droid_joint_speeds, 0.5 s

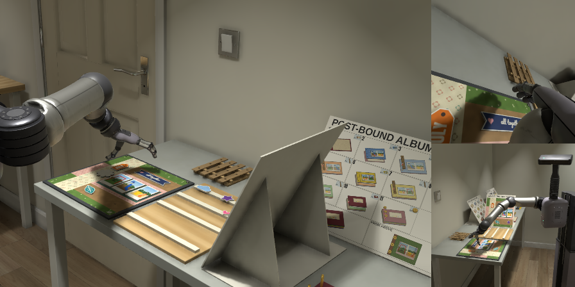R joints 99 0 43 55 83 69 -60, 646 -62 856, 11 -1 -99, 54 -84 7, 81, tips 13 -31 89, 18 110 90, 3 110 91, -10 111 88. Torso joints 760. Base. Camera -723 -888 1509, 87 35 -35, 38 -92 3

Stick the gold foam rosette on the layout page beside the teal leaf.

[-0.18, -0.06, -0.04, -0.16, -0.04, -0.07, 0.02, 0.00, 0.000, 0.000, 0.000, 0.000, 0.000, 0.000, 0.000, 0.000, 0.000, 0.000, 0.000, 0.000, 0.000, 0.000, 0.000, 0.000]
